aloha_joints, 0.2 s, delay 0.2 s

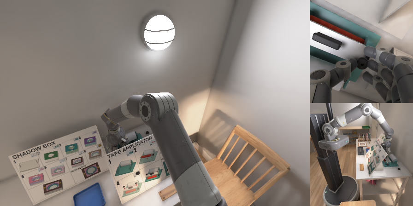R joints -21 59 23 80 -41 55 -103, 585 374 95, 0 0 -100, -77 64 0, 20, tips 0 -21 175, 30 13 176, 0 22 178, -30 14 176. Torso joints 858. Base. Camera 25 156 937, 77 -1 -64, -1 -100 0
[-0.365, 1.022, 0.396, 1.391, -0.721, 0.963, -1.794, 0.13, 0.000, -0.021, 0.175, 0.030, 0.013, 0.176, 0.000, 0.022, 0.178, -0.030, 0.014, 0.176, 0.858, 0.000, 0.000, 0.000]

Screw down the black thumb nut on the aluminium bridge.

[-0.467, 0.992, 0.234, 1.397, -0.514, 0.918, -1.012, 0.03, 0.000, -0.007, 0.171, 0.030, 0.013, 0.176, 0.000, 0.010, 0.175, -0.030, 0.013, 0.176, 0.858, 0.000, 0.000, 0.000]
